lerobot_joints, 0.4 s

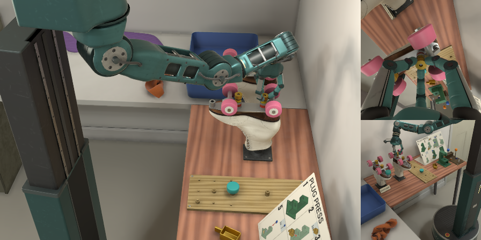R joints -43 55 42 40 -92 98, 446 440 282, 0 -1 -100, 62 -78 1, 21, tips 0 -18 152, 16 9 152, -17 10 152. Torso joints 830. Base. Camera 466 -884 1261, -18 75 -64, 98 22 -2
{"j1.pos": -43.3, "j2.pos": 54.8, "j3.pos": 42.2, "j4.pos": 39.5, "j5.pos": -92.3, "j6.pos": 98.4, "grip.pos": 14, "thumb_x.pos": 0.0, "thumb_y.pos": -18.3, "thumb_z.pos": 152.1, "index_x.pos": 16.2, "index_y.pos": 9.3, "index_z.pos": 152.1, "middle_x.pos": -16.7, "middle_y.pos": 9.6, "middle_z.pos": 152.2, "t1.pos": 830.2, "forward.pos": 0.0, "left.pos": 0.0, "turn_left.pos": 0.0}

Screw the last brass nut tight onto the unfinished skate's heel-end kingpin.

{"j1.pos": -46.4, "j2.pos": 42.1, "j3.pos": 68.2, "j4.pos": 21.7, "j5.pos": -76.8, "j6.pos": 146.7, "grip.pos": 3, "thumb_x.pos": 0.0, "thumb_y.pos": 8.6, "thumb_z.pos": 135.7, "index_x.pos": -16.4, "index_y.pos": -9.4, "index_z.pos": 126.6, "middle_x.pos": 16.9, "middle_y.pos": -9.1, "middle_z.pos": 126.7, "t1.pos": 830.2, "forward.pos": 0.0, "left.pos": 0.0, "turn_left.pos": 0.0}
